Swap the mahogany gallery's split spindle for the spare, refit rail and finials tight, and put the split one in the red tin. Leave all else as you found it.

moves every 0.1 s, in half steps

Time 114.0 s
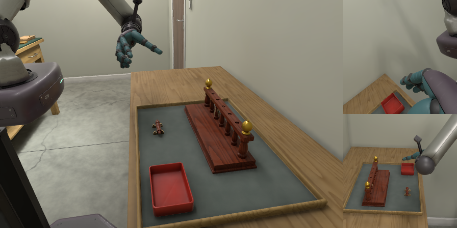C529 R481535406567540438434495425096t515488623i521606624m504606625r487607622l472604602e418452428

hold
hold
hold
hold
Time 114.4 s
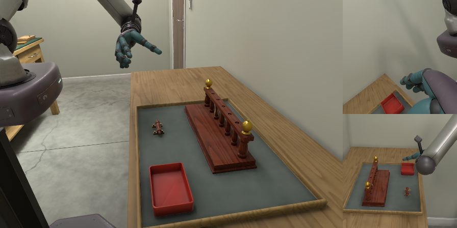C529 R481535406567540438434495425096t515488623i521606624m504606625r487607622l472604602e418452428

hold
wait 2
Ri501500500r500492501l500499501
Ri502500500m501500500r500462496l502480507
Rm502500500r502438471l505448498
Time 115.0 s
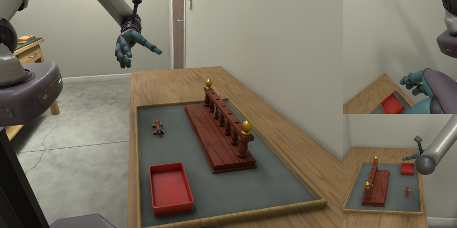C529 R481535406567540438434495425096t515488623i522605624m504606625r487591623l472598605e418452428

Ri502500500m502500500r503448450l507439471
Rr503476452l505461452
Rl502488465
Rl500501484
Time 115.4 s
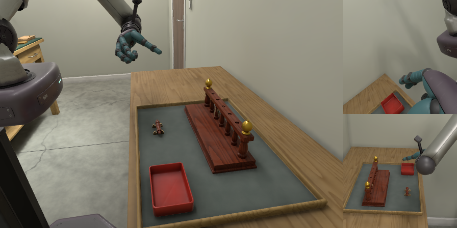C529 R481535406567540438434495425096t515488623i524605624m506606625r490540568l479538565e418452428

hold
R501498499499498504500t500511501i500485501m500488500l500501497
R507498498497492511500t500512501
R516498501492484523500t500513501i500488500m500488500
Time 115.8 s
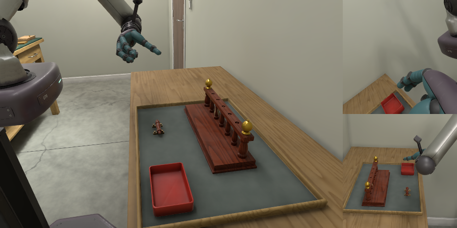C529 R482535406567541438435493424083t515497624i524592626m506597625r490540566l478539560e418452428

R526498502487474534500t500512500i500489500m500488500
R533496503484464543500t500512500i500488500m500488500
R540496505481454549500t500511500i500489500m500488500
R543496505480448550500t500511500i500495500m500489500
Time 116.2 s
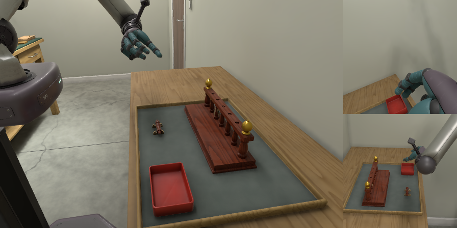C529 R487535407567552447454473415055t515511624i524579626m506582625r490540566l478539560e419450426

R543496505477444550500t500504500i500495500m500495500
R544496506477440547500t500503500i500497500m500496500
R544496506478438543500t500499500i500499500m500499500
R544496506481434540500t500508499i499496499m500495499r500501499l501500499e485466458
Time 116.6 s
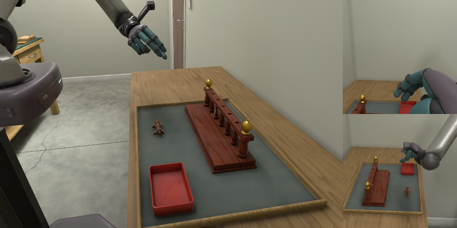C529 R495535409566566463496454411044t515516625i524575626m506575625r490540566l478539560e419446420

R544498506481432537500t500503500i500499500m500499500r500501500l501500500e483466454
R544498503481430532500t500508499i500496499m500496499r500500499l500500499
R545498505482428527500t500499500i500502500m500501500r499500500l500499500
R545496505484428523500t500498500
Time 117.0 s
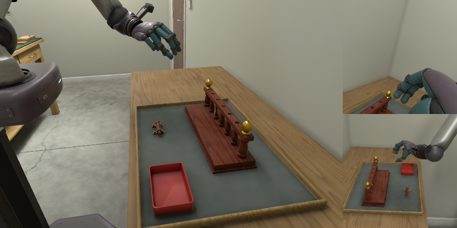C529 R503536411563576481540448425035t515523624i524572625m506572625r490540566l479539559e417440412

R545496505483426520500
R544498503485424516500
R544498503486422512500
R541500503490426507500
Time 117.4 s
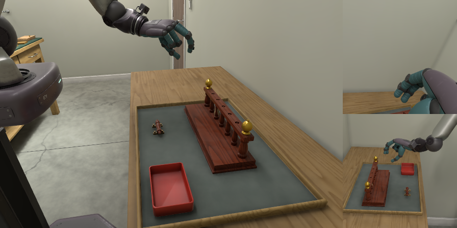C529 R512536413558581500573448456040t515520624i523574625m506574625r490540566l479539559e416436402

R538500503492432503500
R530502501493444502500
R523502499494458500500
R513500498497472500500
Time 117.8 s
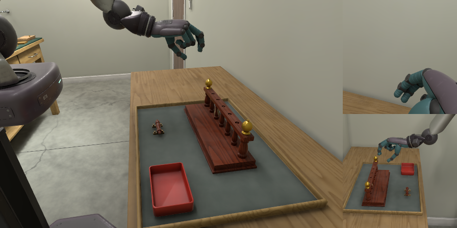C529 R517536415554583516584448487040t515520624i523574625m506574625r490540566l479539559e420434396

R507498498
hold
hold
hold
hold
